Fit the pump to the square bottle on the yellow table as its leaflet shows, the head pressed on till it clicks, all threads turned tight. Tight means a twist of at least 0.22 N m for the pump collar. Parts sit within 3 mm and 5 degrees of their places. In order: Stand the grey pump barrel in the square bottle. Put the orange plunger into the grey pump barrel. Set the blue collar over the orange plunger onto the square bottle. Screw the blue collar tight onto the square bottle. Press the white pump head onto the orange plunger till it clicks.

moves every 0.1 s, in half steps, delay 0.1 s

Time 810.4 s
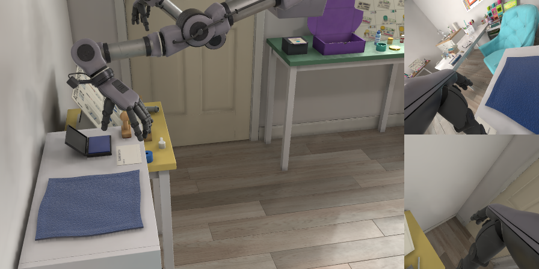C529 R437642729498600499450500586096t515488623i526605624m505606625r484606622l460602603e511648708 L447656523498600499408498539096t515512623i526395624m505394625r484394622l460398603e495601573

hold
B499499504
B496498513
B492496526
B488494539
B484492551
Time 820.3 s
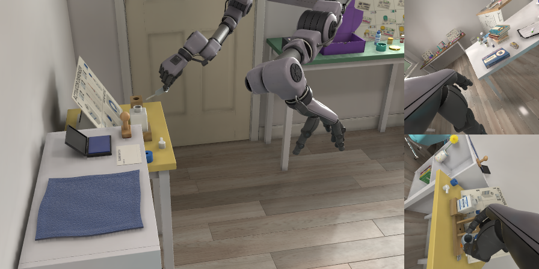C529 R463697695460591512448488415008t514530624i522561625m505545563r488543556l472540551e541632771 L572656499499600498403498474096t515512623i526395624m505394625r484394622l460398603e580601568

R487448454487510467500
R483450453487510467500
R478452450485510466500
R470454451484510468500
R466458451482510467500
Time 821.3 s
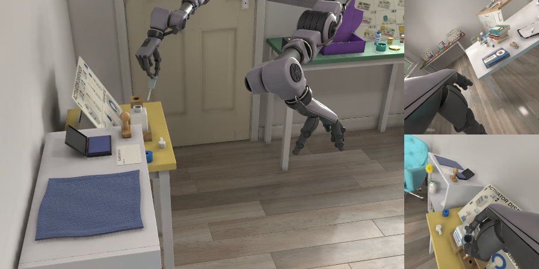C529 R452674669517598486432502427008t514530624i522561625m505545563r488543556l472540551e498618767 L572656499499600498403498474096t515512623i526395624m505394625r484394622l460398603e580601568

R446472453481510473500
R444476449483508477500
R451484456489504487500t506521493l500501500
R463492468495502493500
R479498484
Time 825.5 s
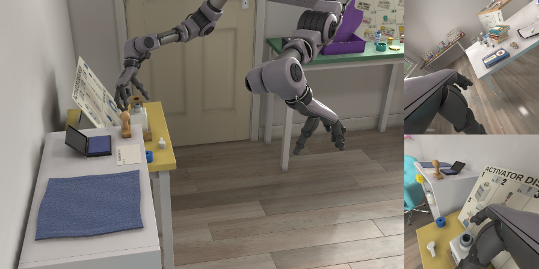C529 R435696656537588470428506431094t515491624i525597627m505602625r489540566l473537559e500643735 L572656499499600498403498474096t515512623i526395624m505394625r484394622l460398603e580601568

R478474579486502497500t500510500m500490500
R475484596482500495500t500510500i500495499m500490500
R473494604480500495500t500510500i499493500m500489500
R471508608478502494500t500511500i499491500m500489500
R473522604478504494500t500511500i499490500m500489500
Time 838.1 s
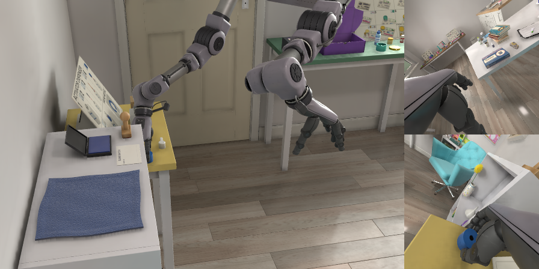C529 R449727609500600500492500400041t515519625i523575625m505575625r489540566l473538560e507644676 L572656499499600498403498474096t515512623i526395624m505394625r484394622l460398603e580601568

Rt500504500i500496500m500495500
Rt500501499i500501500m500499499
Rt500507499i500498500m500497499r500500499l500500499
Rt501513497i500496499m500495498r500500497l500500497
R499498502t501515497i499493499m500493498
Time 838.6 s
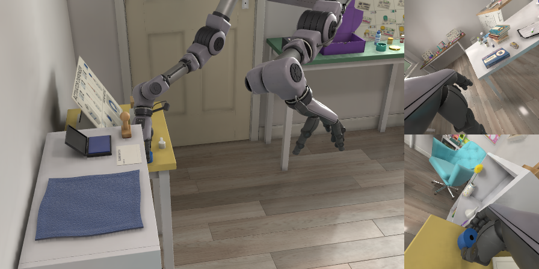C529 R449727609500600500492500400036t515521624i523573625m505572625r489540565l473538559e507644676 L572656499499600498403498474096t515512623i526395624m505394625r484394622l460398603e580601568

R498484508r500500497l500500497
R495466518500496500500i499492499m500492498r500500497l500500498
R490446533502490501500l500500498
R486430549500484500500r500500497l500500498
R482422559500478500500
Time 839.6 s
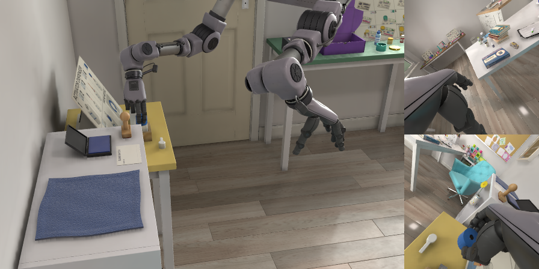C529 R444697631499600500519500402034t515522624i523572626m505571625r488541557l473539552e503648699 L572656499499600498403498474096t515512623i526395624m505394625r484394622l460398603e580601568

R481418570499472497500
R479418569499474497500r500501500l500501499
R481426565501478498500
R483438557501484498500
R488456546501490498500
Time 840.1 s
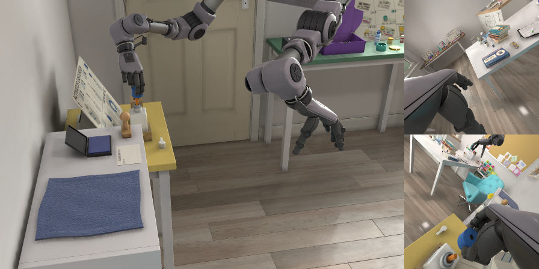C529 R439677648499600500540501408034t515522624i523572626m505571625r488543556l472540551e491641716 L572656499499600498403498474096t515512623i526395624m505394625r484394622l460398603e580601568

R491476532
R496492516498498499500
hold
hold
R501500498501500498500
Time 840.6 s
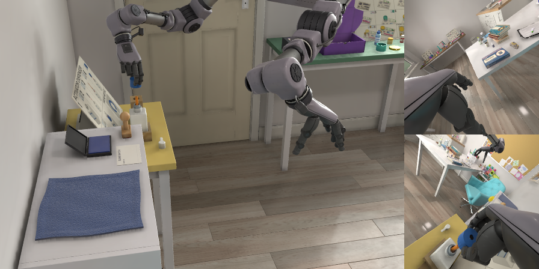C529 R438673653500600500543500410034t515522624i523572626m505571625r488543556l472540551e487636724 L572656499499600498403498474096t515512623i526395624m505394625r484394622l460398603e580601568

hold
hold
hold
R497514501
R497532501
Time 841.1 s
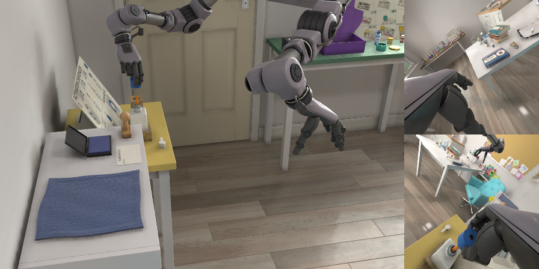C529 R438673653500600500543500410034t515522624i523572626m505571625r488543556l472540551e487636724 L572656499499600498403498474096t515512623i526395624m505394625r484394622l460398603e580601568

R500550500
R500560500
R500556500
R500544500
R500532500
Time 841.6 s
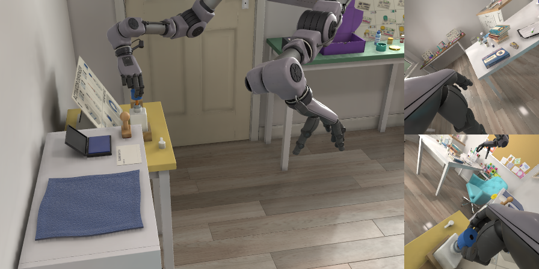C529 R438686653501600500543500410034t515522624i523572626m505571625r488543556l472540551e490639720 L572656499499600498403498474096t515512623i526395624m505394625r484394622l460398603e580601568

R500524500
R500522500
R500522500
R500520500
R500518500
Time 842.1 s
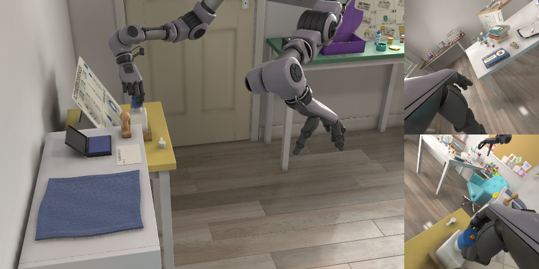C529 R438692653501600500543500410034t515522624i523572626m505571625r488543556l472540551e491641718 L572656499499600498403498474096t515512623i526395624m505394625r484394622l460398603e580601568

R500516500
R500514500
R500508500
hold
hold
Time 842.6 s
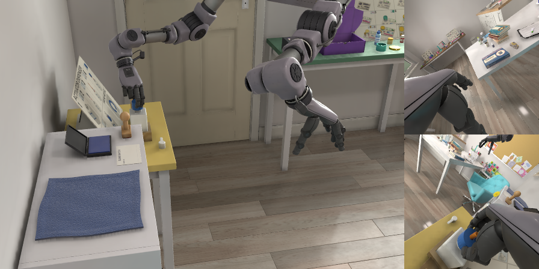C529 R437696653500600500543500410034t515522624i523572626m505571625r488543556l472540551e492641716 L572656499499600498403498474096t515512623i526395624m505394625r484394622l460398603e580601568

R500502500500522500500
R500502500500546500500
R502502501502574501500
R500502500502596501500
R501502498499606502500
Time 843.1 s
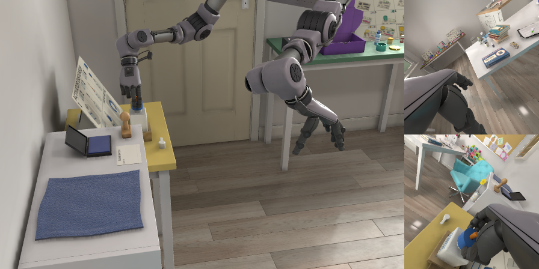C529 R437696653500600501506501400034t515522624i523572626m505571625r488543556l472540551e496643723 L572656499499600498403498474096t515512623i526395624m505394625r484394622l460398603e580601568

R501502498499606502500
R501500498499608502500
R500500500499608502500
R500500500501608503500
R500500500502610501500
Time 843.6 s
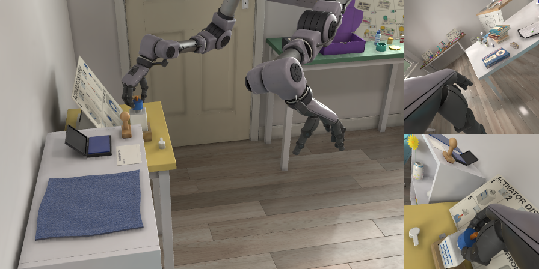C529 R437696653501600499423500437034t515522624i523572625m505571625r488543556l472540551e515653724 L572656499499600498403498474096t515512623i526395624m505394625r484394622l460398603e580601568

R499500497502610501500
R498500499502610501500
R498500499502610501500
R500500500502608501500
R500500500502606501500
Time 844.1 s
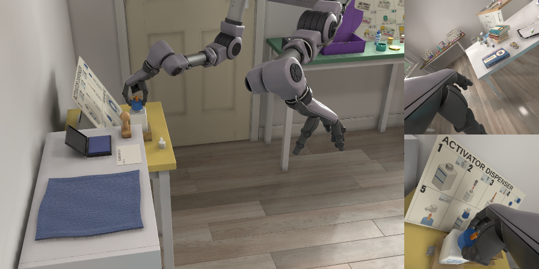C529 R437696653500600499404501528034t515522624i523572625m505571625r488543556l472540551e525656700 L572656499499600498403498474096t515512623i526395624m505394625r484394622l460398603e580601568

R500500500503610499500
R498500499503610499500
R498500499503604499500t502511498i500495498m500495498
R499500502503572499500t501504500i500498500m500498500
R501498503501536498500t500499500i500501500m500501500
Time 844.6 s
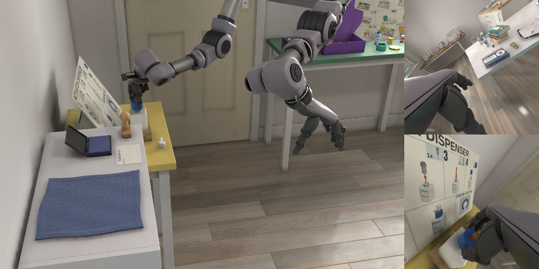C529 R437696653500600500464500593035t515522624i523572625m505571625r488543556l472540551e514648680 L572656499499600498403498474096t515512623i526395624m505394625r484394622l460398603e580601568

R502500501500508500500
R500500500500484500500i500501500m500501500
R500500500500446500500t501500500i500501500m500501500
R500500500500410500500t500498500i500503500m500503500
R502502501500392500500t500494500i501506500m500507500r500499503l500499502
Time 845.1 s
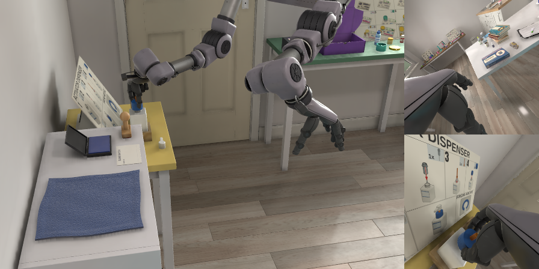C529 R437696653500600500449500586039t515519624i523573625m505573626r488543556l472540551e514648680 L572656499499600498403498474096t515512623i526395624m505394625r484394622l460398603e580601568

R502500501500386500500r500499505l500499504
R500500500500384500500t500497500i500503500m500503500r500499505l500499504
R500500500499384502500r500499505l500499505
R500500500499386502500r500499505l500499504
R500498500497386501500r500499504l500499503
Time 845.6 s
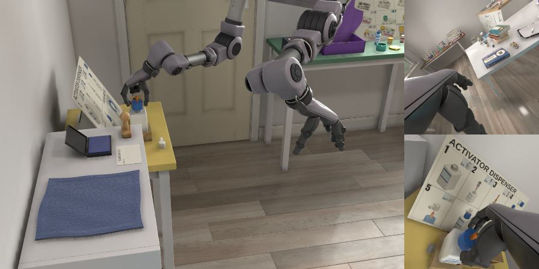C529 R437696653500600501400500502050t515514624i523579625m505579626r489541563l473538557e525656701 L572656499499600498403498474096t515512623i526395624m505394625r484394622l460398603e580601568

R500498500498386499500l500499502
R500498500498388499500
R500498500498388499500
R500498500498386499500
R499498502498386499500
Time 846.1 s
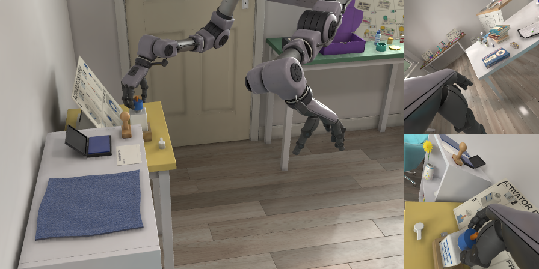C529 R438696653499600501446501416050t515514624i523579625m505579626r489540566l473537559e514652724 L572656499499600498403498474096t515512623i526395624m505394625r484394622l460398603e580601568

R500498500498388496500
R498498499498388496500
R498496499499386497500
R498496499499386497500
R500498500499390497500t500502500i500498500m500498500
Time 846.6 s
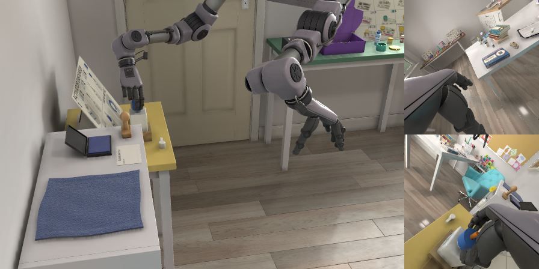C529 R437696654499600501542501409050t515514624i523579625m505579626r489540566l473537559e494642719 L572656499499600498403498474096t515512623i526395624m505394625r484394622l460398603e580601568

R501498498499406497500t500505500i500495500m500495500
R501496498501434498500m500494500
R502498501501462498500t500505500i500495500m500494500
Rt500504500i500495500m500494500
Rt500504500i500495500m500494500
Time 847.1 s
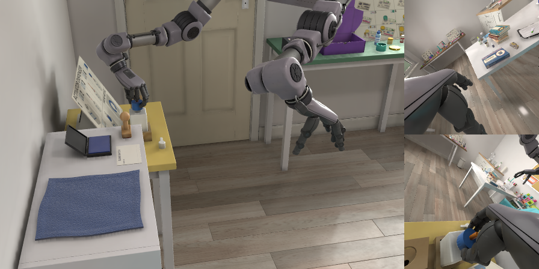C529 R437696654500600499587500451038t515520624i523573625m505572626r489540566l473537559e485635697 L572656499499600498403498474096t515512623i526395624m505394625r484394622l460398603e580601568

Rt501500500i500499500m500499500
Rt501506499i500498500m500498499l500500499
R500500500502504501500t501512498i500495499m500495498r500500497l500500498
R500500500500522500500t501516497i499493498m500493497l500500497
R500500500500546500500t501514497r500500497
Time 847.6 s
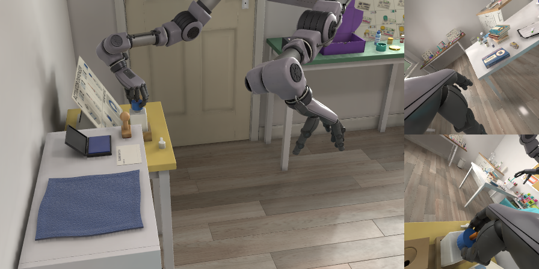C529 R438696653500600500586500449035t515521624i523571626m505570626r489541564l473537558e485635697 L572656499499600498403498474096t515512623i526395624m505394625r484394622l460398603e580601568

R499500502500578500500t501515497i499492499m500492498r500500497l500500498
R500500500500602500500t502515497i499492499l500500498
R502502501498614499500r500500497l500500498
R503502499498616499500r500501497l500500498
R503502499499614502500
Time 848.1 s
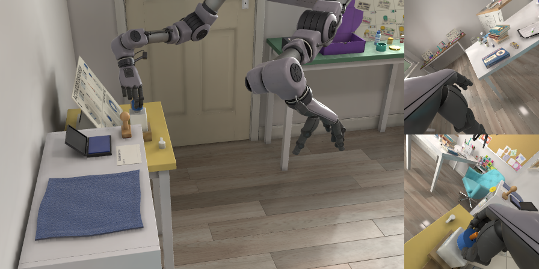C529 R437696653500600501524501403034t514521624i523571626m505570626r489541560l473537554e493642718 L572656499499600498403498474096t515512623i526395624m505394625r484394622l460398603e580601568

R500502500499614502500r500501497l500501498
R500500500499614502500
R500500500499614502500
R501502498499616502500r500501499l500501499
R498502499501614503500
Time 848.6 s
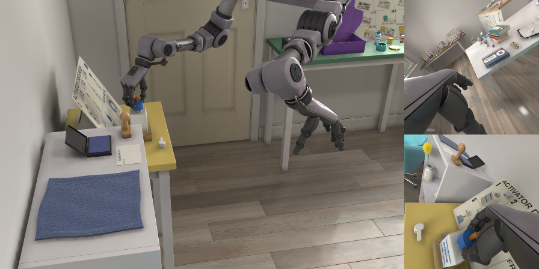C529 R438696653501600500430500428034t514521624i523571626m505570626r488542556l473538552e513652725 L572656499499600498403498474096t515512623i526395624m505394625r484394622l460398603e580601568

R498500499502616501500
R501500498502614501500
R500500500502614501500l500501499
R500500500504614500500
R498500499503616499500
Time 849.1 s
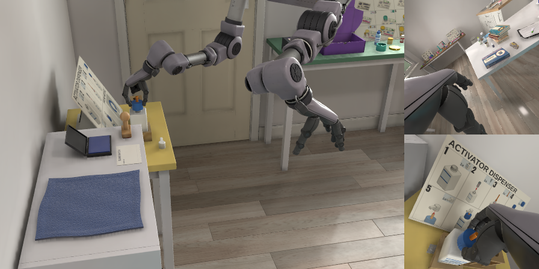C529 R437696654500600499402501522034t514521624i523571626m505570626r488543556l472540551e525657703 L572656499499600498403498474096t515512623i526395624m505394625r484394622l460398603e580601568

R499500497503614499500
R501500498503614499500
R501500498503610499500t502512498i500494499m500494498
R500500500503576499500t501504500i500498500m500498500
R502500501503538499500t500499500i500501500m500501500
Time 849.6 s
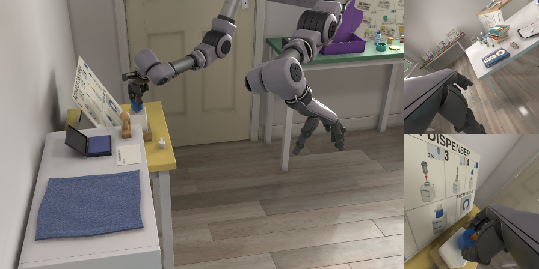C529 R437696653499600499463500593034t514521624i523571626m505570626r488543556l472540551e514648680 L572656499499600498403498474096t515512623i526395624m505394625r484394622l460398603e580601568

R503500499501508498500
R501500498501486498500i500501500m500501500
R498500499500446500500t500499500i500501500m500501500
R500502500500410500500t500497500i500503500m500503500
R503502502500392500500t501493500i501507500m500508500r500499503l500499502
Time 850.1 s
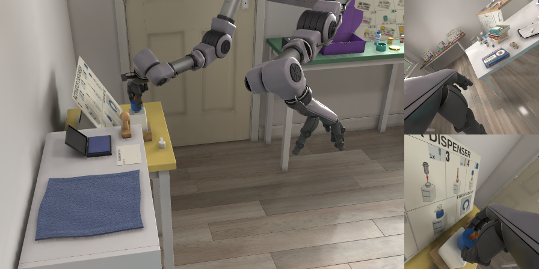C529 R437696653500600500448500586039t514519625i523573626m505572626r488543556l472540551e513648680 L572656499499600498403498474096t515512623i526395624m505394625r484394622l460398603e580601568

R502500501500388500500r500499505l501498505
R500498500499384502500t501498500r500499505l501498506
R500500500499384502500t500501500i500501500m500501500r500499506l500499505
R502500501499386502500r500499505l500500504
R500498500500386500500t500501500r500499504
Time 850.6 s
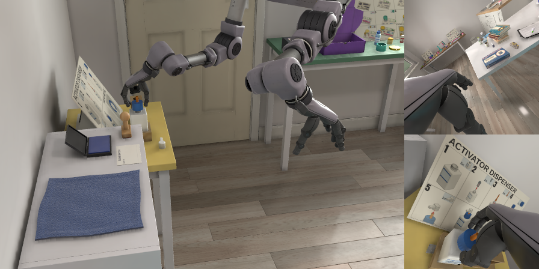C529 R437697653500600501400500503050t515514625i523579626m505580626r489541563l473538557e525656701 L572656499499600498403498474096t515512623i526395624m505394625r484394622l460398603e580601568

R500498500498384499500
R500498500498384499500
R500500500498384499500
R500498500498388499500
R499498502498386499500
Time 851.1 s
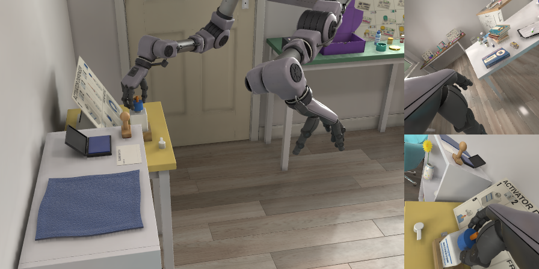C529 R438697653500600501445501416050t515514625i523579626m505580626r489540566l473538559e514652724 L572656499499600498403498474096t515512623i526395624m505394625r484394622l460398603e580601568

R499498502497384498500
R499498502498386496500
R498496499499388497500
R498498499499386497500
R501498498499388497500t500502500i500498500m500497500
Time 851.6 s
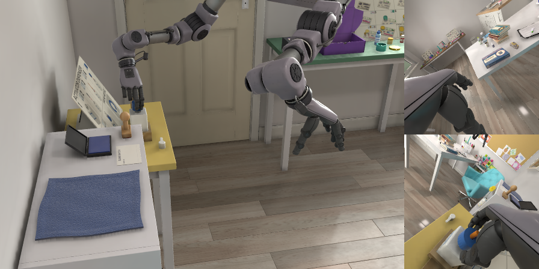C529 R437697654499600501542501409050t515514625i523579626m505580626r489540566l473538559e494642719 L572656499499600498403498474096t515512623i526395624m505394625r484394622l460398603e580601568

R501496498501408498500t500505500i499494500m500494500
R503496499501434498500m500494500
R502498501501462498500t500505500i499493500m500494500
Rt500504500i499493500m500494500
Rt500504500i499493499m500494499
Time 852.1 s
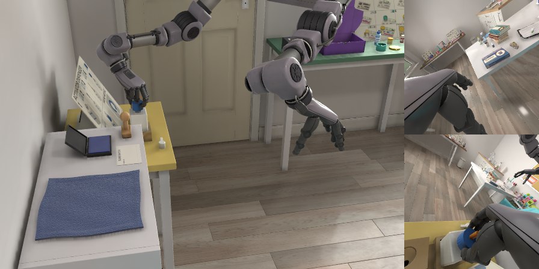C529 R437696653500600499587500451038t515519625i523572626m505572626r489540566l473538559e485635697 L572656499499600498403498474096t515512623i526395624m505394625r484394622l460398603e580601568

Rt500503499i500497499m500498499
Rt501509498i500495498m500497498r500500499l500500499
R500500500500504500500t501515497i499493498m500495498r500500497l500500497
R500500500500522500500t501516497m500494498
R500500500500546500500i499492498m500493498r500500497l500500498
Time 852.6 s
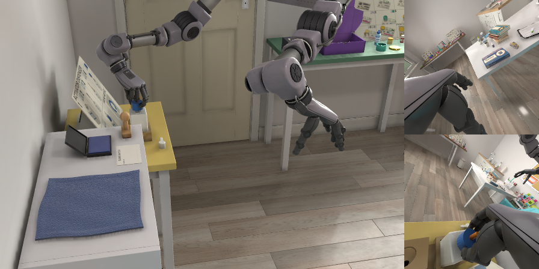C529 R438696653500600500586500448035t515520624i523570625m505570625r489540564l473538557e485635697 L572656499499600498403498474096t515512623i526395624m505394625r484394622l460398603e580601568

R499500502500576500500r500500497l500500498
R500502500500600500500l500500498
R502500501500614500500t503515497r500500497l500500498
R502500501498614499500
R500502500497616501500r500501497l500501498
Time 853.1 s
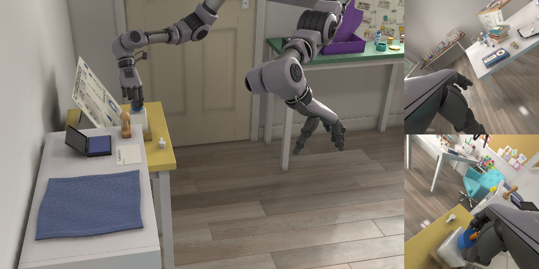C529 R437696653500600501524501403034t514520624i523570625m505570625r489540559l473538554e493642718 L572656499499600498403498474096t515512623i526395624m505394625r484394622l460398603e580601568

R501502498499612502500
R502500497499612502500
R501500498499614502500r500501499l500501498
R500500500499614502500
R498500499501614503500
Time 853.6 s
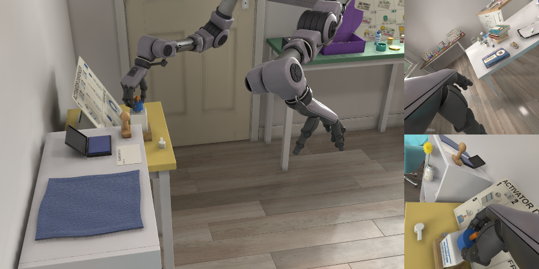C529 R437697653501600500430501428034t515521624i523570625m505570625r488542557l472539551e513652725 L572656499499600498403498474096t515512623i526395624m505394625r484394622l460398603e580601568

R498500499501616503500
R499500497502614501500
R499500497502616501500
R499500497503614502500
R501500498504614500500
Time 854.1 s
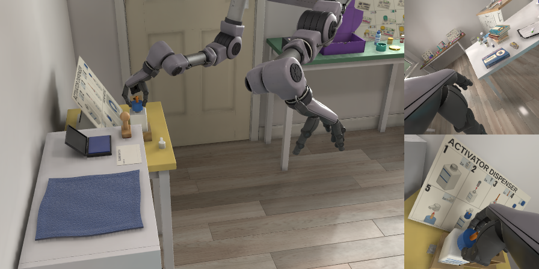C529 R437697653500600499402501522034t515521624i523570625m505570625r488542556l472540551e525657702 L572656499499600498403498474096t515512623i526395624m505394625r484394622l460398603e580601568

R500500500503616499500
R498500499502616501500
R500500500503606499500t502511498i500494499m500495499r500501499
R501498498503576499500t501504500i500498500m500498500r500501500
R501498498503538499500t500499500i500501500m500501500r500499500
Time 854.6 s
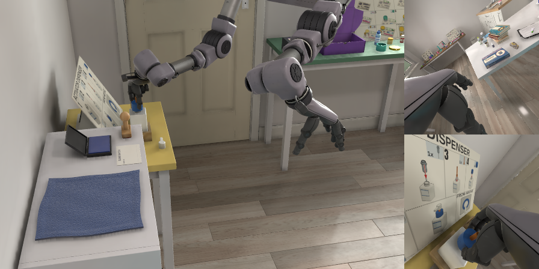C529 R437697653499600499464500593035t514520624i523570625m505570625r488543556l472540551e514648680 L572656499499600498403498474096t515512623i526395624m505394625r484394622l460398603e580601568

R502500501501508498500r500499501
R502500501501484498500t500499500i500501500
R500502500500446500500i500501500m500501500
R501502498500410500500t500497500i500503500m500503500
R503502499500390500500t501495500i501507500m500508500r500499502l500499502
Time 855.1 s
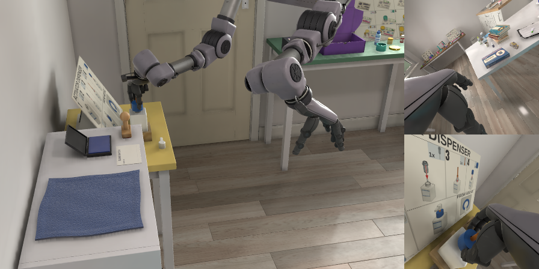C529 R437697653500600500449500586039t514518624i523572625m505572626r488542557l472540551e513648679 L572656499499600498403498474096t515512623i526395624m505394625r484394622l460398603e580601568

R502500501500388500500t501496500m500506500r500499505l500499504
R500498500500384500500t501499500r500498506l500499505
R500498500499384502500r500499506l500499505
R500500500499386502500r500500504l500499504
R501500503499384502500l500499503
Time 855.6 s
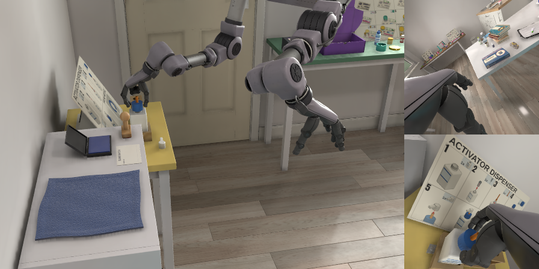C529 R437697653500600501400500502049t515515624i523579625m505579626r489540564l473538557e525656701 L572656499499600498403498474096t515512623i526395624m505394625r484394622l460398603e580601568

R500498500498388499500r500500501
R500498500498384499500r500500501l500500501
R500498500498386499500
R500498500498388499500
R500498500498384499500
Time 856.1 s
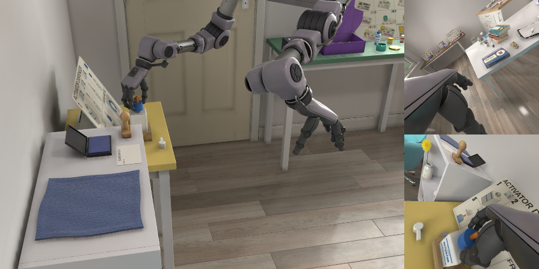C529 R438697653500600501446501416049t515515624i523579625m505579626r489540566l473537559e514652724 L572656499499600498403498474096t515512623i526395624m505394625r484394622l460398603e580601568

R497498501497386498500
R499498502498386496500
R498496499499386497500
R499496497499384497500
R501498498499388497500t500502500i500498500m500498500
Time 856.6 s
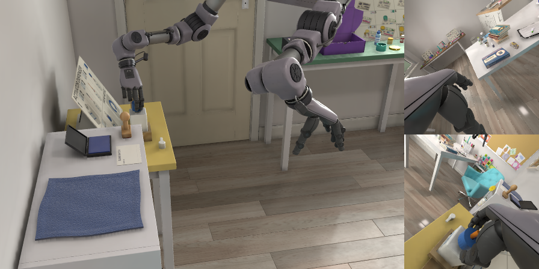C529 R437697654499600501542501409049t515515624i523579625m505579626r489540566l473537559e494643719 L572656499499600498403498474096t515512623i526395624m505394625r484394622l460398603e580601568

R500498500499406497500t500505500i500495500m500495500
R503496499501434498500m500494500
R503498499503464499500t500505500i500495500m500494500
R502498501503486499500t500504500i500495500m500494500
Rt500501500i500495500m500494500
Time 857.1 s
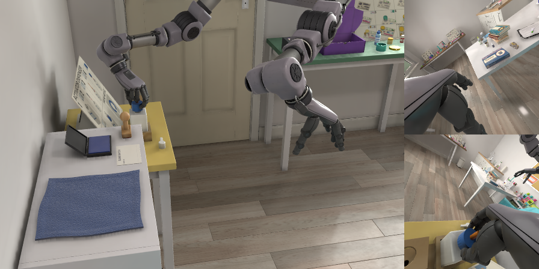C529 R437697653500600500587500450038t515520625i523573625m505572626r489540566l473537559e485635697 L572656499499600498403498474096t515512623i526395624m505394625r484394622l460398603e580601568

R500500500i500499500m500499500
R498500499500500500500t500508498i500498499m500497498r500500499l500500499
R500500500500502500500t501514498i500496499m500496498r500500497l500500497
R500500500500522500500t501516497i500493499m500493498
R500500500500548500500m500493498r500500497l500500497
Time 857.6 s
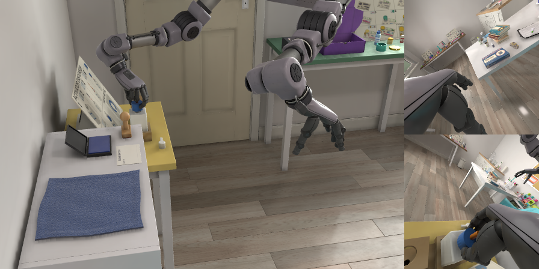C529 R437697653500600500586500449035t515521624i523572625m505571625r489540564l473538557e485635696 L572656499499600498403498474096t515512623i526395624m505394625r484394622l460398603e580601568

R499500502500578500500i499491498m500491497r500500497l500500498
R500502500500598500500l500500498
R502502501497610501500i499492498r500500497l500500498
R503500499497616501500
R503500499497612501500t502515497m500493498r500501497l500501498
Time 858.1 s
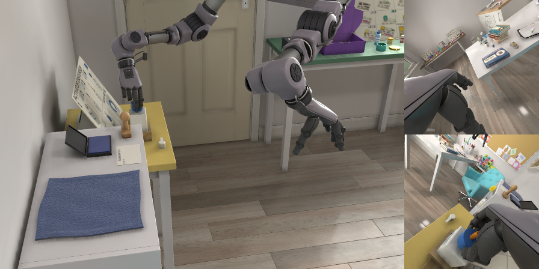C529 R437697654500600501524501403034t515521624i523571625m505570625r489540560l473538554e494642718 L572656499499600498403498474096t515512623i526395624m505394625r484394622l460398603e580601568

R499502497499614502500
R499500497499616502500
R499500497499614502500r500501498l500501499
R499500497499614502500
R499500497501614503500
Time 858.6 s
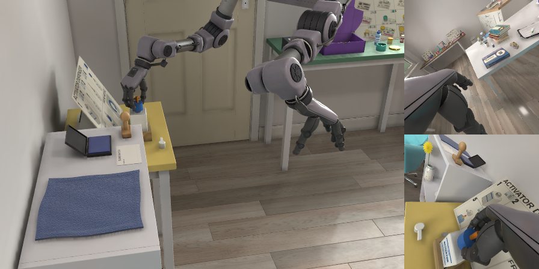C529 R437697653501600500430501429034t515521624i523571625m505570625r488542556l473539552e513652725 L572656499499600498403498474096t515512623i526395624m505394625r484394622l460398603e580601568

R498500499501614503500r500501500l500501499
R498500499502616501500
R498500499502614501500
R499500497503614502500
R501500498503614502500
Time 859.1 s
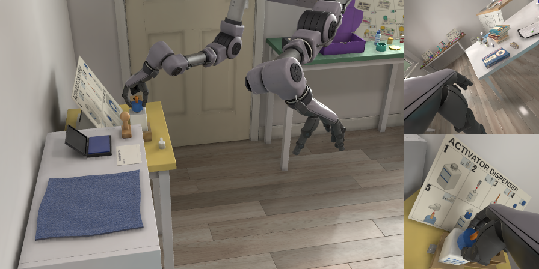C529 R437697653501600499402501522034t515521624i523571625m505570625r488543556l472540551e525657702 L572656499499600498403498474096t515512623i526395624m505394625r484394622l460398603e580601568

R498500499503614499500
R498500499503614499500
R498500499503610499500t502511498i500495499m500494499
R503500499503574499500t501504500i500498500m500498500
R502500501503538499500t500499500i500501500m500501500
